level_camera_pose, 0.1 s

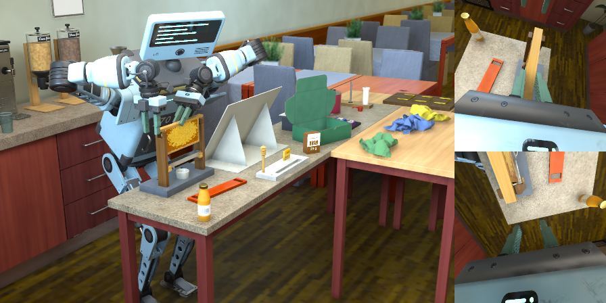R -269 530 1906, 1 100 -1, 83 -1 -56, 39. L -188 543 2062, -39 72 -57, -83 -1 56, 19. Base. Camera 791, 0 31 95, 100 1 0
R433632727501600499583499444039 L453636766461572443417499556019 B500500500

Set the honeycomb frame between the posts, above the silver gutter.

L453637766461572443417499556009
